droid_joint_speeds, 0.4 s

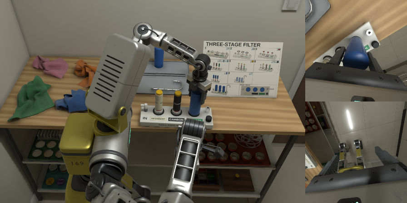R joints 132 44 -94 117 -52 98 -105, 309 -144 1113, 0 0 -100, 0 -100 0, 110. L joints -28 124 24 107 -63 75 69, 404 348 991, 1 0 -100, 65 -76 0, 66. Torso joints 364. Base. Camera 195 -675 1938, 0 72 -69, 100 1 1

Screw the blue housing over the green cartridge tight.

[0.00, 0.00, 0.00, 0.00, 0.00, 0.00, 0.00, 0.00, 0.12, 0.18, -0.26, 0.00, 0.18, -0.19, 1.79, 0.40, 0.000, 0.000, 0.000, 0.000]
